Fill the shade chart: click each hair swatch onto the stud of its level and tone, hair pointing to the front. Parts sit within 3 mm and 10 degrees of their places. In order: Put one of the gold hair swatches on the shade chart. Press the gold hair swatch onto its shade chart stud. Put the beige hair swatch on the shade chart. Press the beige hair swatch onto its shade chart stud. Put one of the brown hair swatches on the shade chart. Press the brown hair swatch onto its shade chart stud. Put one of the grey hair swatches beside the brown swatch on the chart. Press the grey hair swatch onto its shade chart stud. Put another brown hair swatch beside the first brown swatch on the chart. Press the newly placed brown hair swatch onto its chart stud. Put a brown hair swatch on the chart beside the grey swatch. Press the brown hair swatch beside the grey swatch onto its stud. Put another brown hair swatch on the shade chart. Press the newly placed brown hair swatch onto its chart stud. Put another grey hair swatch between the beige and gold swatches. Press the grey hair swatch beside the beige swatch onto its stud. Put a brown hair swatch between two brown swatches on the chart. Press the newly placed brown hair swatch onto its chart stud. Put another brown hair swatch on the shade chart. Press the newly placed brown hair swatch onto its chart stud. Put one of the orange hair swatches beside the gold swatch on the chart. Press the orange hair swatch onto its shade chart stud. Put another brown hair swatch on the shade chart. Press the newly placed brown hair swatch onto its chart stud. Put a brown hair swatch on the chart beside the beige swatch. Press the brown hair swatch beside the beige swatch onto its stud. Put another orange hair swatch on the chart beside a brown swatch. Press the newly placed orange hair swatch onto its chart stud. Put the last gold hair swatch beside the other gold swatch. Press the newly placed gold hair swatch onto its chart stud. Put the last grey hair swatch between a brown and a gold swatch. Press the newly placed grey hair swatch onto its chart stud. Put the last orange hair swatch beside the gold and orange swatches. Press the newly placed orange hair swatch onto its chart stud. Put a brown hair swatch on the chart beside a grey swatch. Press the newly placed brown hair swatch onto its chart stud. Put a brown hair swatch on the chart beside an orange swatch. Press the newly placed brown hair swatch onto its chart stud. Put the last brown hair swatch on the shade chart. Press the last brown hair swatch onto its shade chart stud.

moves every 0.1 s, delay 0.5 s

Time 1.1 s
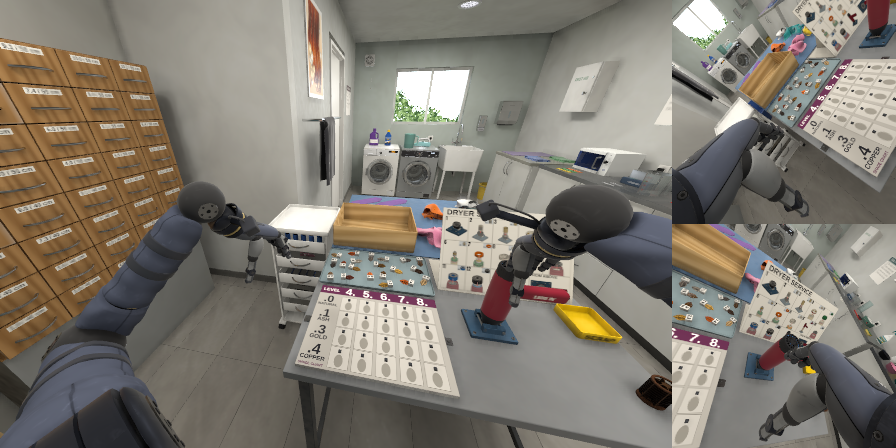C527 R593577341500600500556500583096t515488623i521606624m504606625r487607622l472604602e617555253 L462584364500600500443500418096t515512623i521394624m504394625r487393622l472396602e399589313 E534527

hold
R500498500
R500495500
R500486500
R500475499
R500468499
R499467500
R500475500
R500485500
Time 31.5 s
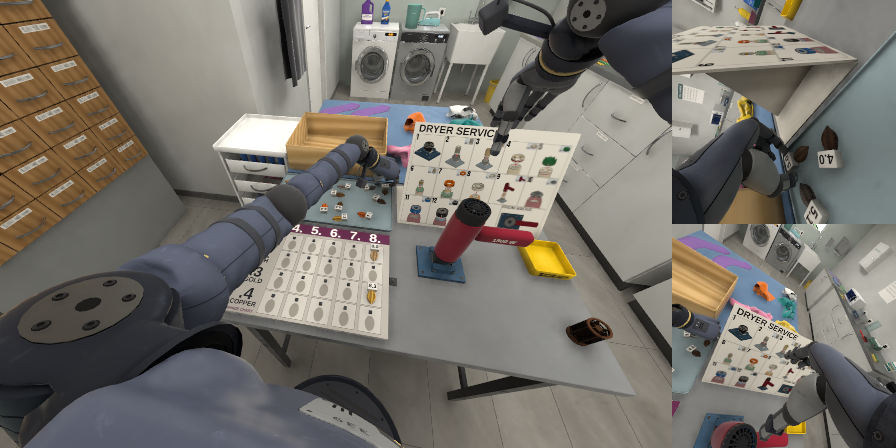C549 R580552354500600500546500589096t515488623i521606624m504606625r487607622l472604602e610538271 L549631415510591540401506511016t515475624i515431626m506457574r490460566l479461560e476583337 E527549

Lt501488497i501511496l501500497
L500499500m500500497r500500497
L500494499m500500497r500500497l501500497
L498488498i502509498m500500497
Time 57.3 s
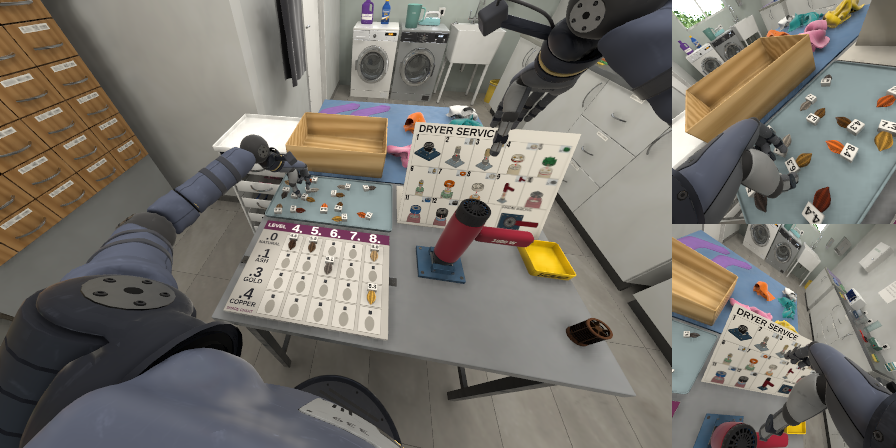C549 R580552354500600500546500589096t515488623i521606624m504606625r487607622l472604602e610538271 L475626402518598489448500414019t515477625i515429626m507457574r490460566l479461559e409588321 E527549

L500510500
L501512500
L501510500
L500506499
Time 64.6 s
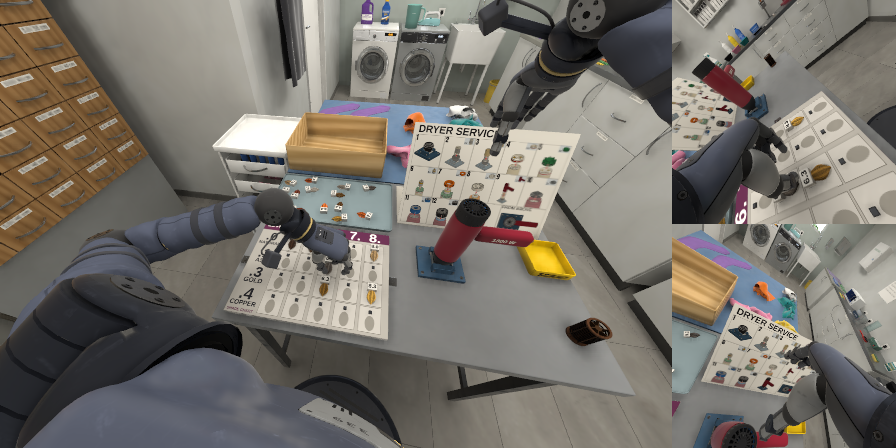C549 R580552354500600500546500589096t515488623i521606624m504606625r487607622l472604602e610538271 L502622323507600499401507511019t515477625i515429625m506457574r490460566l479460559e399589311 E527549

L499500567496465499500
L498501566496465498500
L498501565497465498500
L499500564497466498500
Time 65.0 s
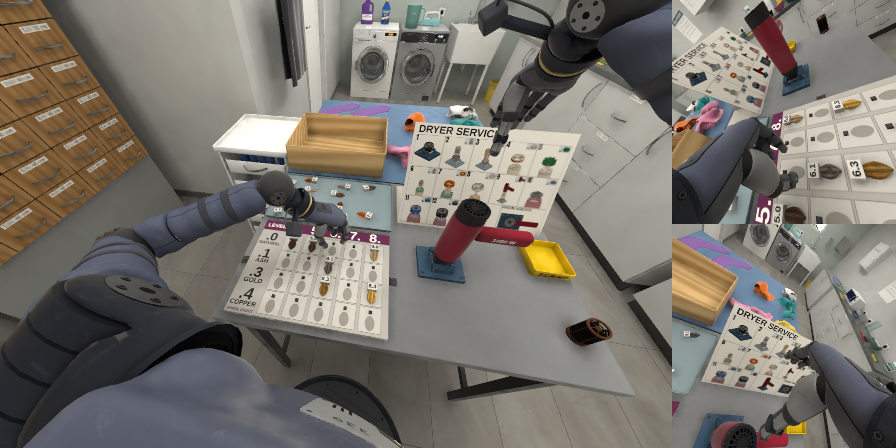C549 R580552354500600500546500589096t515488623i521606624m504606625r487607622l472604602e610538271 L502622346507600496405505469019t515477625i515429625m506457574r490460566l479460559e403591314 E527549

L500502558498469498500
L500504549499473498500
L499508535500481498500
L499511522500488499500
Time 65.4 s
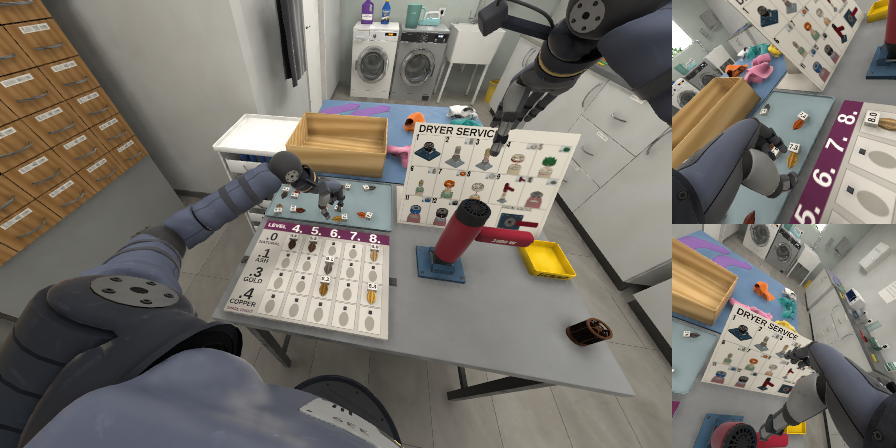C549 R580552354500600500546500589096t515488623i521606624m504606625r487607622l472604602e610538271 L501622375512599492434502425019t515477625i515429625m506457574r490460566l479460559e414596320 E527549

L500511510500494500500
L501509503501498500500
hold
hold
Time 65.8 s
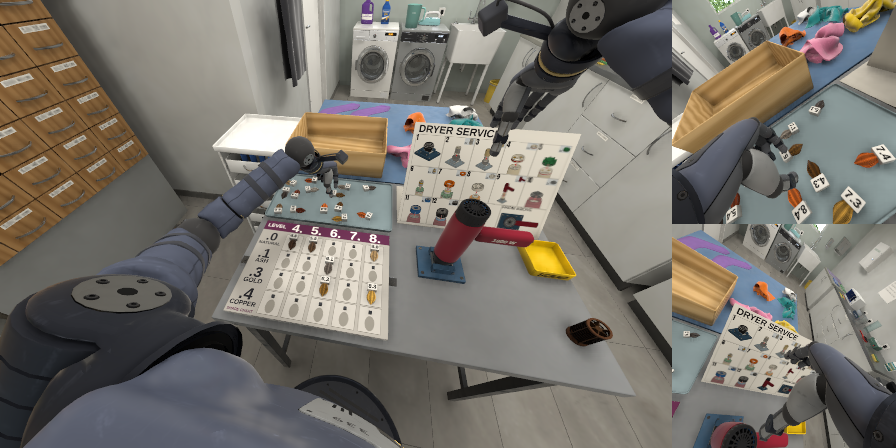C549 R580552354500600500546500589096t515488623i521606624m504606625r487607622l472604602e610538271 L501623400519598495474500403019t515477625i515429625m506457574r490460566l479460559e428598327 E527549

hold
hold
L500505500
L500511500500499500500
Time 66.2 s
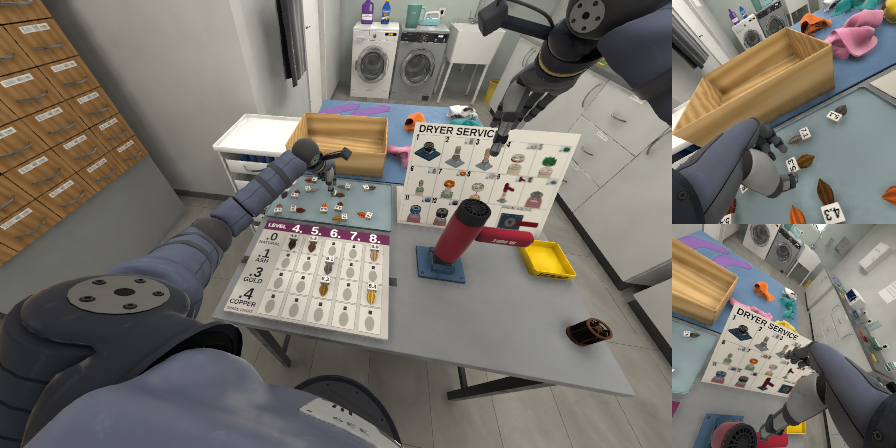C549 R580552354500600500546500589096t515488623i521606624m504606625r487607622l472604602e610538271 L501627407520598497485500401019t515477625i515429625m506457574r490460566l479460559e433599327 E527549

L500512499
L500510499
L500506500
L500502500t500495500i500504500
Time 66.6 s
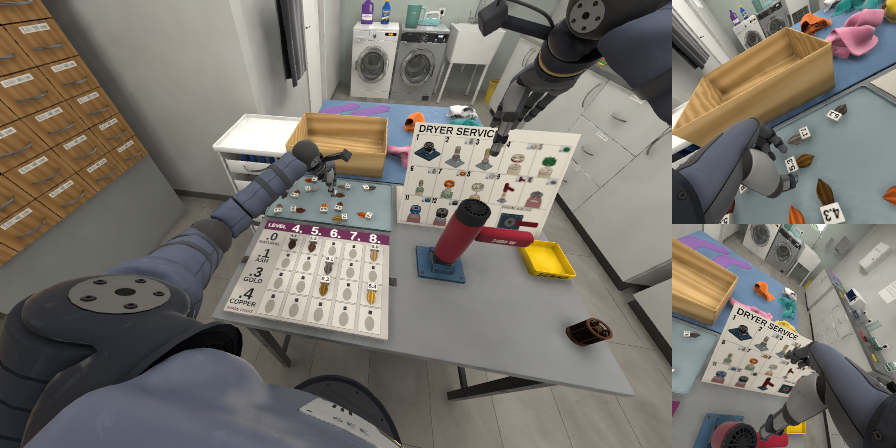C549 R580552354500600500546500589096t515488623i521606624m504606625r487607622l472604602e610538271 L501628407520598497485500401019t515477625i515429625m506457574r490460566l479460559e433599327 E527549

Lt500494500i500505500
L500499500t500494500i500505500
L500499500t500494500i500505500
L500498500t500495500i500505500
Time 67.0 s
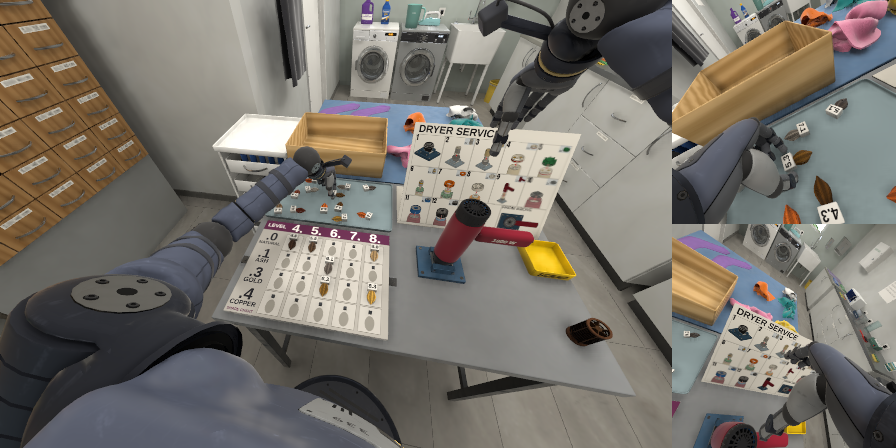C549 R580552354500600500546500589096t515488623i521606624m504606625r487607622l472604602e610538271 L501632407520598497486500401019t515477625i515429625m506457574r490460566l479460559e433601326 E527549

L500493499t500498499i500503499
L500487498500501500500t501494498i501507498m500500499r500500499l500500499
L498482493500504500500t501489496i502511496m500500497r500500497l500500497
L496479485500509500500t501488496l501500497
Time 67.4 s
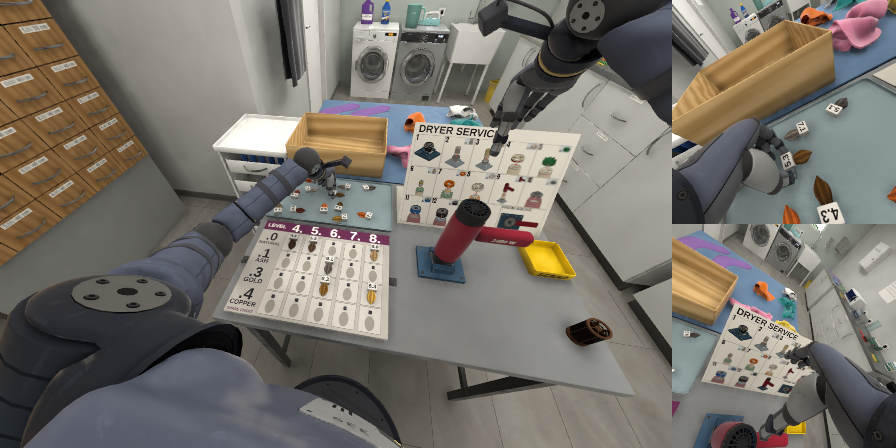C549 R580552354500600500546500589096t515488623i521606624m504606625r487607622l472604602e610538271 L501632407520598497486500401011t515471625i515434626m506457574r490460566l479460559e433601326 E527549

L493482471500516500500t501488497i501511497m500500497r500500497
L490489458499523500500t501488497m500500497r500500497l501499498
L488495448499529499500m500500497l500500498
L487498441500533499500m500500497r500500497l500500498
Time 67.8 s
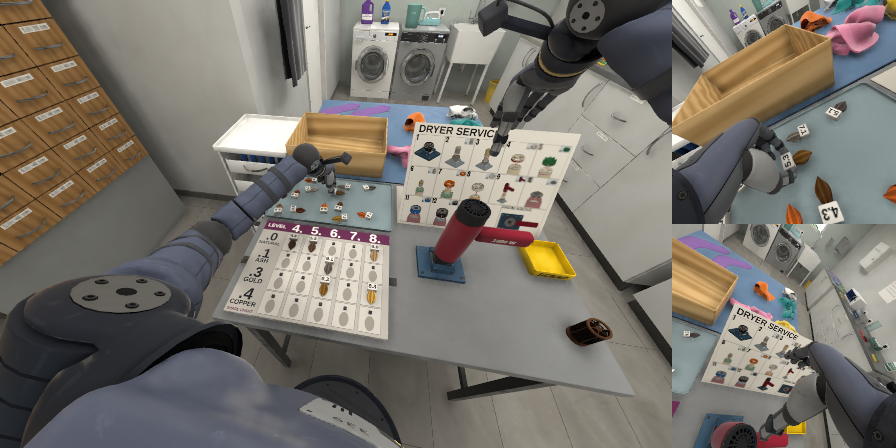C549 R580552354500600500546500589096t515488623i521606624m504606625r487607622l472604602e610538271 L501629406520598497485500401010t515470625i515435625m506456573r490460566l478460559e433600326 E527549

L486499438500535500500m500500497r500500497l500500498
L486500437499536500500
L486500436499536500500m500500497r499499497l500499498
L487500436499536499500
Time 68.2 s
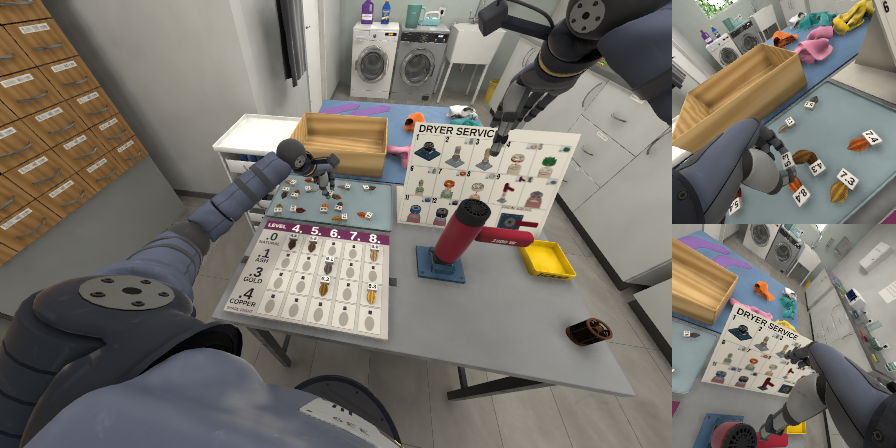C549 R580552354500600500546500589096t515488623i521606624m504606625r487607622l472604602e610538271 L498622394519598493464500407009t515469624i515435625m506456570r490460562l479460556e422598323 E527549

L487500437499535500500
L487500438499534500500i502512497m500499498r500499499l500499499
L488502444498532500500
L489504452498527500500
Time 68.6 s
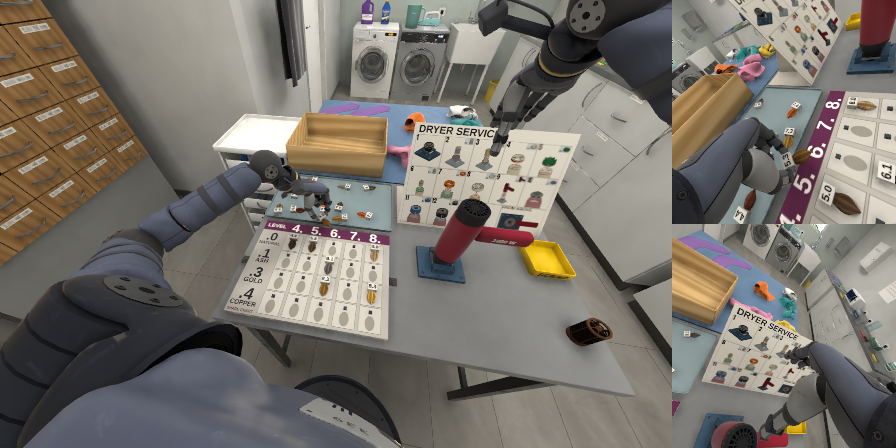C549 R580552354500600500546500589096t515488623i521606624m504606625r487607622l472604602e610538271 L492622368513598485423500437009t515469624i515435625m506456566r491460559l479460553e404592314 E527549

L492508466499519500500r500499499l500500499
L495512478499512500500
L498512489499506500500
L500509497
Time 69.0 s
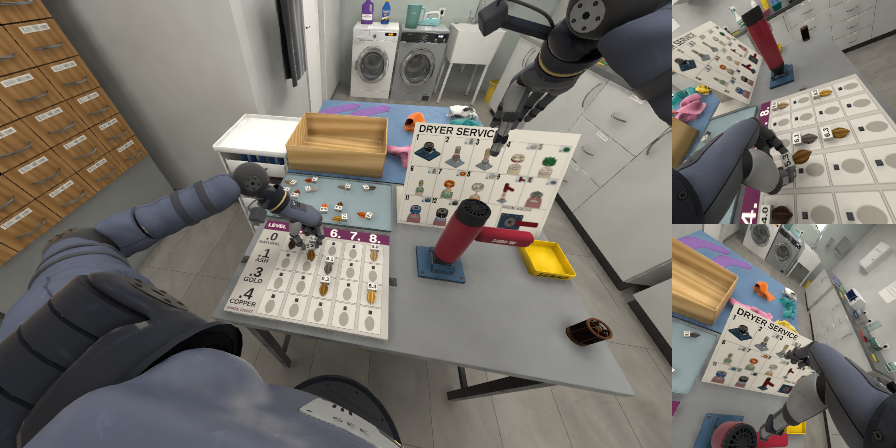C549 R580552354500600500546500589096t515488623i521606624m504606625r487607622l472604602e610538271 L485622337502598480400500490009t515469624i515435625m506456564r490459557l478459552e393583307 E527549

L500505500
hold
hold
hold
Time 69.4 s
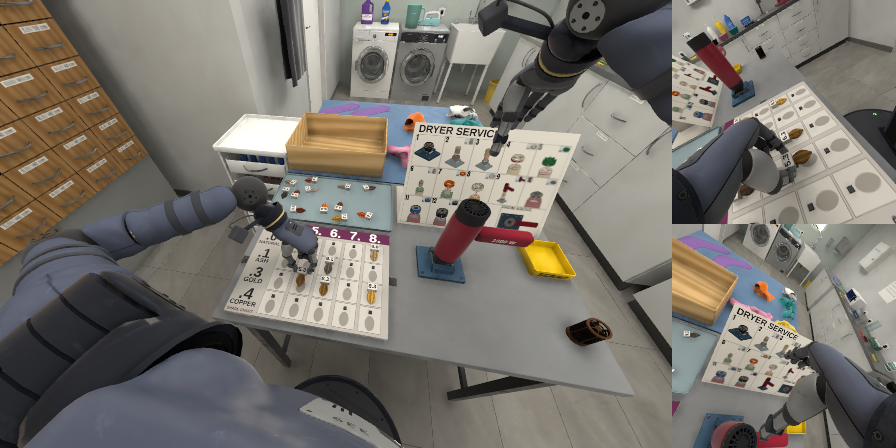C549 R580552354500600500546500589096t515488623i521606624m504606625r487607622l472604602e610538271 L482626323496598480401500516009t515469624i515435625m506455563r490458556l478458551e390581305 E527549

L500503500499500499500
L499506499499500498500
L499507499499499499500
L500505500t500492498i501509498
L501504500t500497499i500503499
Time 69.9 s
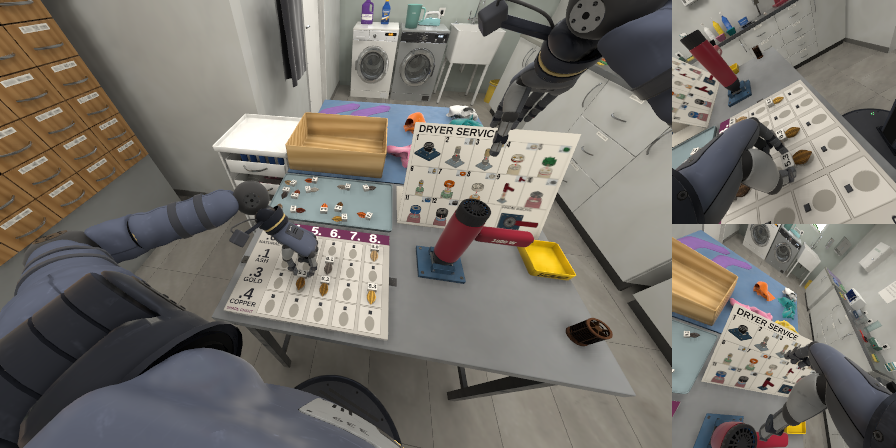C549 R580552354500600500546500589096t515488623i521606624m504606625r487607622l472604602e610538271 L482628323496598479401500516009t515469624i515435625m506455563r490458556l478458551e390582304 E527549

L500503500t500501500i500499500
L500502500t500502500i500498500
Lt500503500i500496500
Lt500504500i500496500
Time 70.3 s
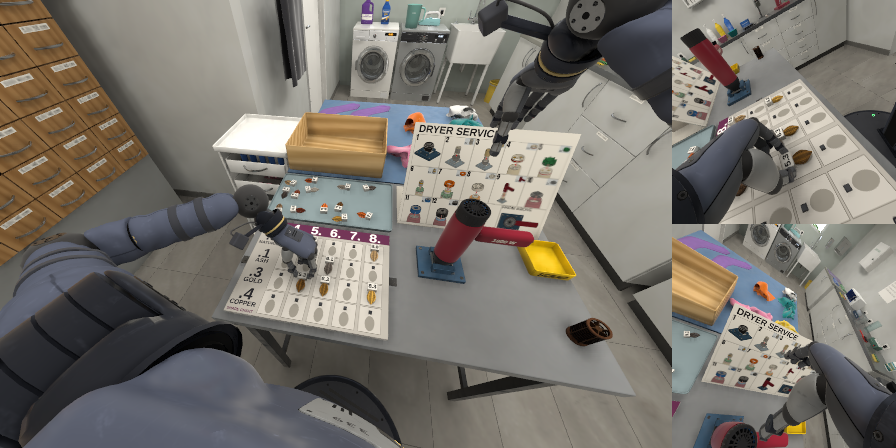C549 R580552354500600500546500589096t515488623i521606624m504606625r487607622l472604602e610538271 L481630323498598478401501516009t515469624i515435625m506455563r490458556l478458551e390582303 E527549

L500499500t500507500i500496500m500501505r500500503l500501504
L500493500t500507500i500498500m500502507r500501504l500501503
L500488500m500502508r500502507l501502506
L501487499501501499500t500501500m500500506r500500504l500500503
L503489498504501498500t500499500m500499504r500500504l500499503
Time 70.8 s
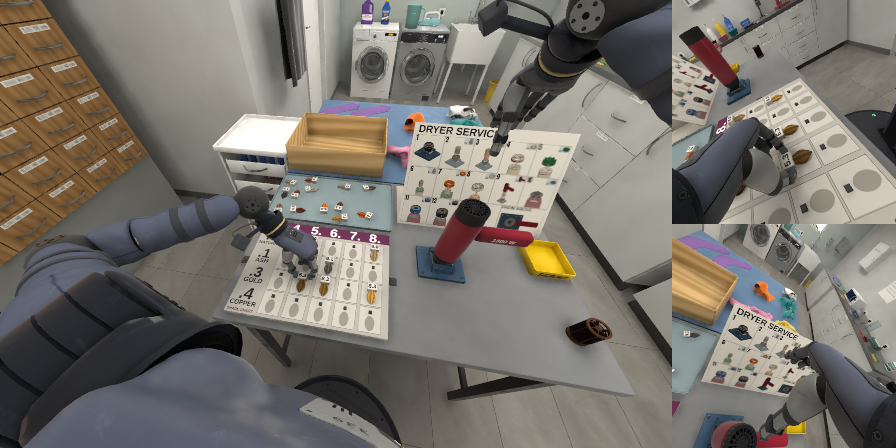C549 R580552354500600500546500589096t515488623i521606624m504606625r487607622l472604602e610538271 L482631323498598478401501515012t515471624i515433625m507455563r490458556l478458551e390583303 E527549

L508494496509500496500m500500502r500500502l500500502
L512498495513500494500m500500502r500500502
L511501495513500495500r500500502
L509503496510500496500r500500502l501500501
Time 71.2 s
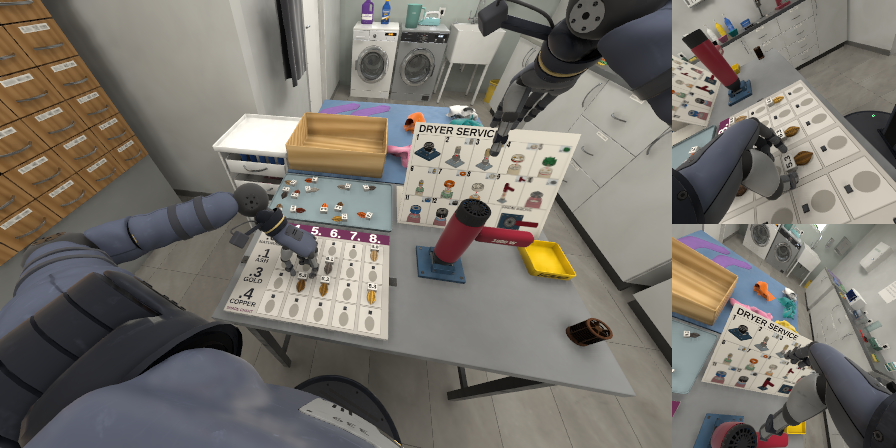C549 R580552354500600500546500589096t515488623i521606624m504606625r487607622l472604602e610538271 L482628323498598478401501515019t515478624i515429625m507457569r490459560l478460554e390582303 E527549

L505506498l501500501
L501508499r500501501
L500509500l500501501
L500512500
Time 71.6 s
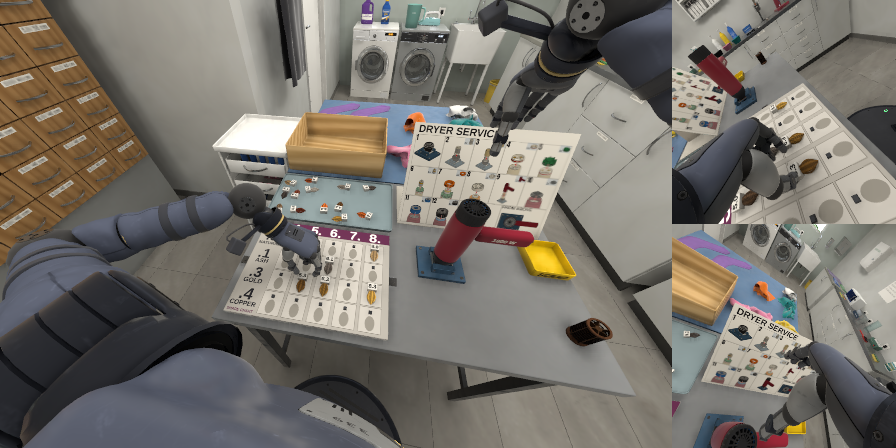C549 R580552354500600500546500589096t515488623i521606624m504606625r487607622l472604602e610538271 L485625322503599490402505517019t515477624i515429625m507457573r490459564l478460558e388579302 E527549

L500514500
L500516500
Lt500499501
L500515500t500499502
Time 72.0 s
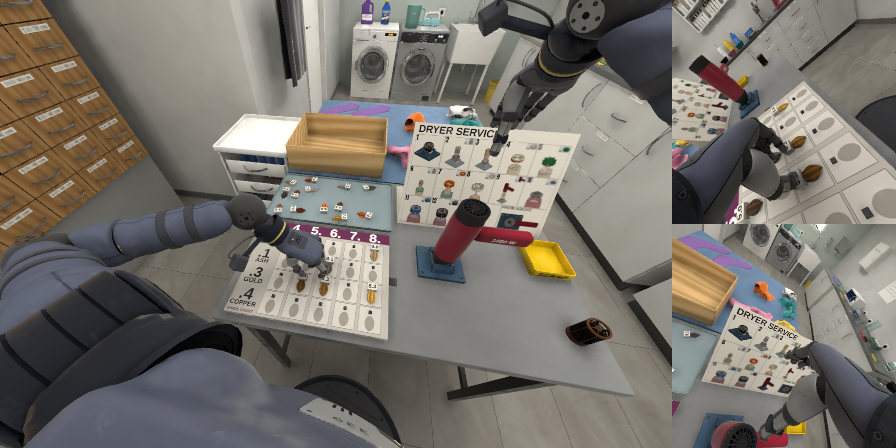C549 R580552354500600500546500589096t515488623i521606624m504606625r487607622l472604602e610538271 L487627322507600499402507517019t516477624i515429625m507457574r490459566l479460559e387579301 E527549

Lt500500502
hold
hold
L500511500t500500502
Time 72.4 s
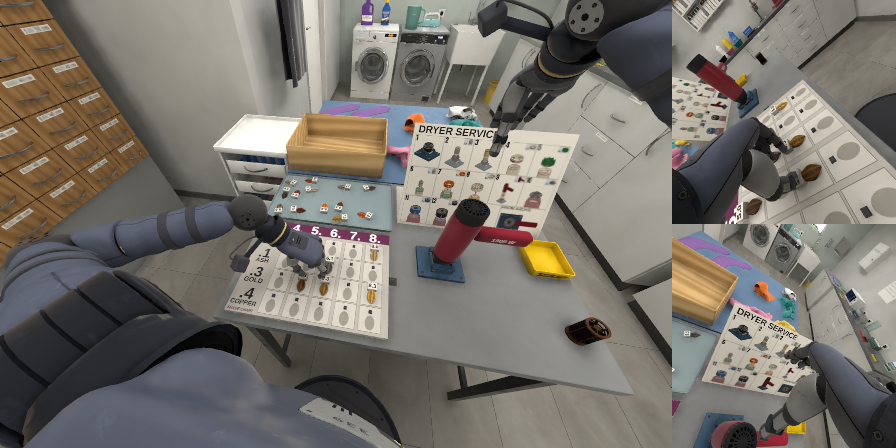C549 R580552354500600500546500589096t515488623i521606624m504606625r487607622l472604602e610538272 L487628322506600500402506517019t515477623i515429625m507457574r490460566l478461560e388580302 E527549

L500506500
L501501500t500501502
L501498500
L501494500500500498500t499502500
L500491501
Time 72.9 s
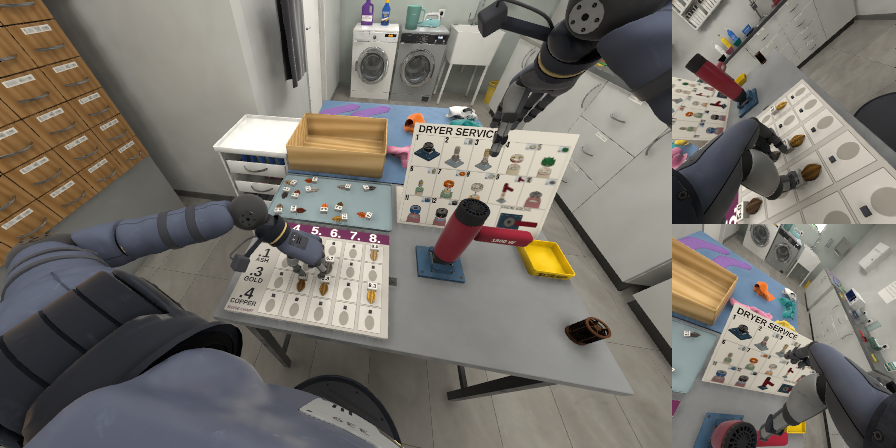C549 R580552354500600500546500589096t515488623i521606624m504606625r487607622l472604602e610538272 L487627322505600500402505517018t515476624i515429625m507457574r490460566l478461560e388580302 E527549

L499489506500496499500t500500499
L499490513500492500500t500500499
L498494523500485501500
L496499534500478501500t500500499
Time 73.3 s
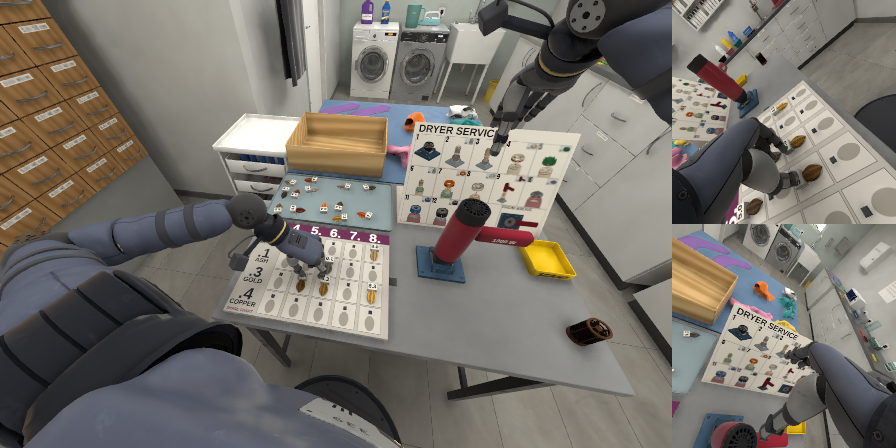C549 R580552354500600500546500589096t515488623i521606624m504606625r487607622l472604602e610538271 L487626321506600499402506517018t515476626i515429625m507457574r490460566l478461560e387579301 E527549

L495500543500473501500
L495500548500470501500
L495500550500468501500
L495501550500467501500
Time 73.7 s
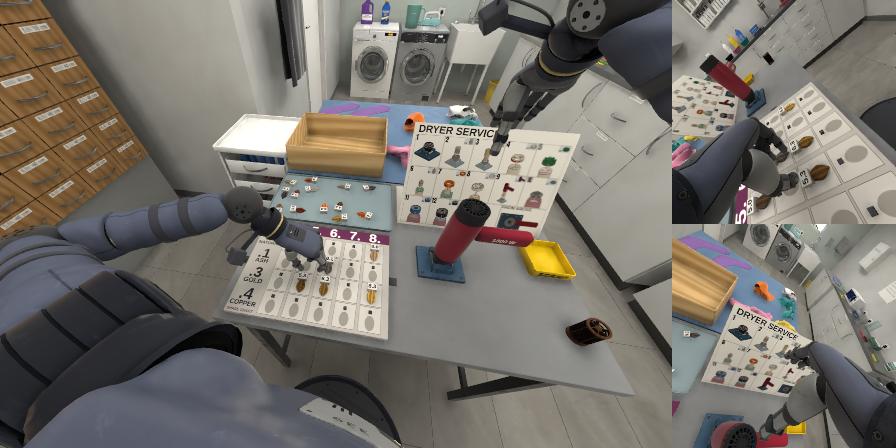C549 R580552354500600500546500589096t515488623i521606624m504606625r487607622l472604602e610538271 L487622324507600500401507511019t515477625i515429625m507457574r490460566l478461560e386575302 E527549

L495500551500467501500
L495500551500468501500
L495500551500468502500
L495501551500467502500
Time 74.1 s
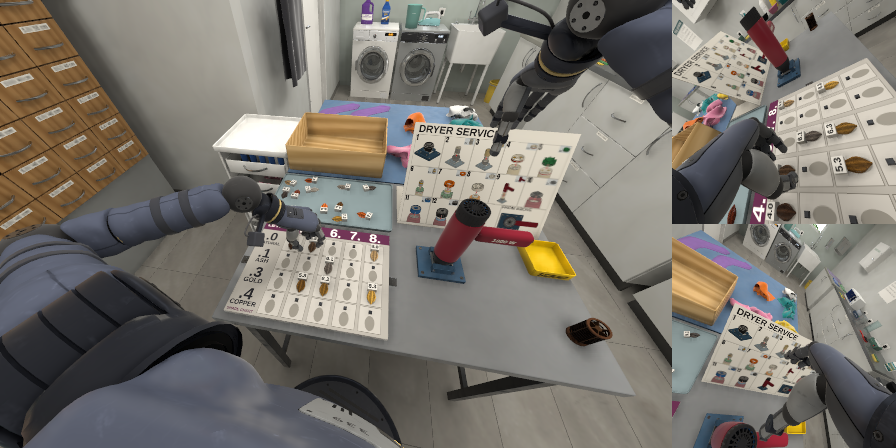C549 R580552354500600500546500589096t515488623i521606624m504606625r487607622l472604602e610538271 L485622339505600501402505479019t515477624i515429625m507457574r490460566l478461560e387577303 E527549

L495500551500467501500
L495500551499468501500
L495500550499468501500
L496500549500468501500
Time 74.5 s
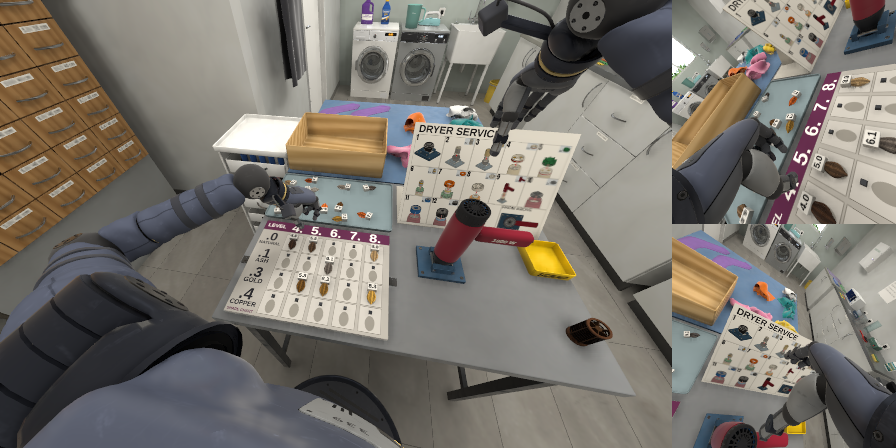C549 R580552354500600500546500589096t515488623i521606624m504606625r487607622l472604602e610538271 L483622365503600502428504430019t515477624i515429625m507457574r490460566l478461560e395587307 E527549

L497502545500471501500
L497504538499475501500
L497507527500482501500
L499511517500489501500
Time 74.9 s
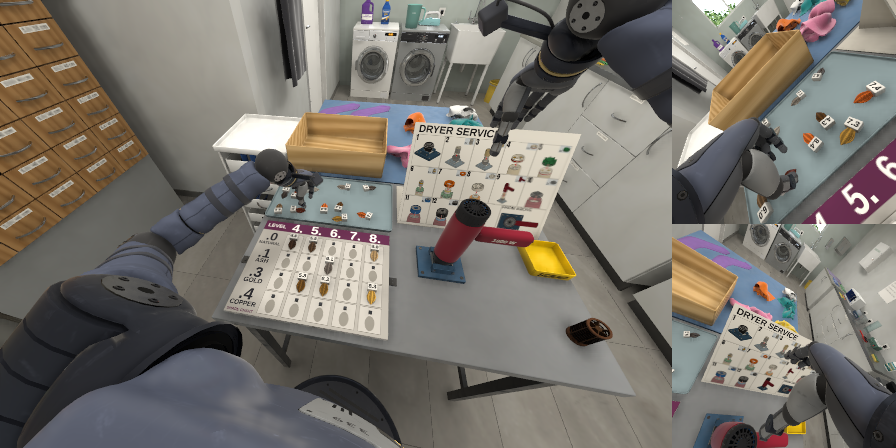C549 R580552354500600500546500589096t515488623i521606624m504606625r487607622l472604602e610538271 L480622387501600501470502405019t515477624i515429625m507457574r490460566l478461560e410597316 E527549

L499511508
L500508502501499500500
L500505500
hold
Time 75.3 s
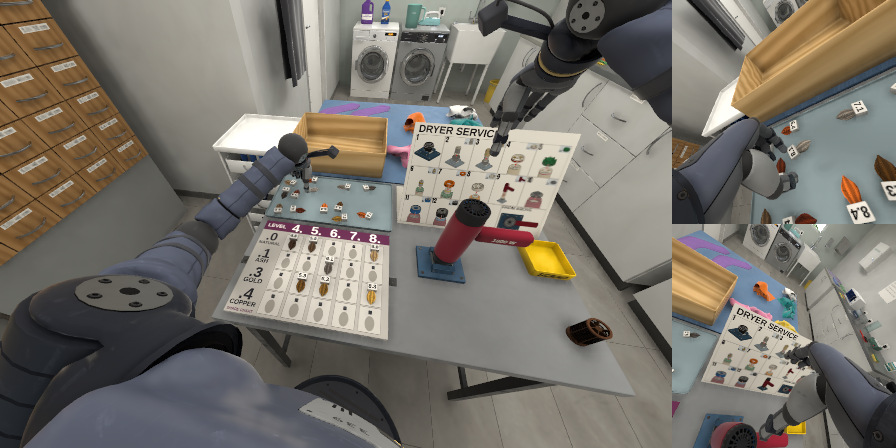C549 R580552354500600500546500589096t515488623i521606624m504606625r487607622l472604602e610538271 L478623407500600500513500401019t515477624i515429625m507457574r490460566l478461560e428598326 E527549

hold
L500505501500502500500
L500511502500504500500
L500512501
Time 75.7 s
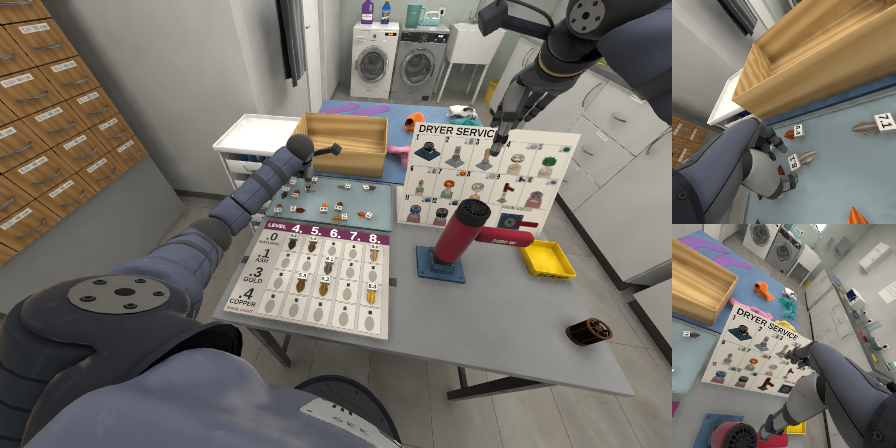C549 R580552354500600500546500589096t515488623i521606624m504606625r487607622l472604602e610538271 L477627411500600500523500403019t515477624i515429625m507457574r490460566l478461560e433599327 E527549

L500510500
L500506500500501500500
Lt500496500i500504500
L500499500500500500500i500505500
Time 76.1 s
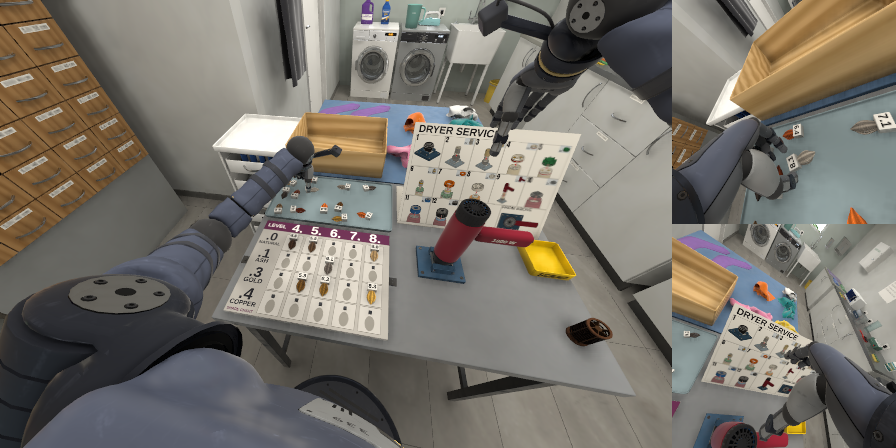C549 R580552354500600500546500589096t515488623i521606624m504606625r487607622l472604602e610538271 L478628412500600500522500402019t515477624i515429625m507457574r490460566l478461560e432599327 E527549

Lt500496500i500505500
Lt500496500i500505500
L500498500t500496500i500505500
L500493499i500505500
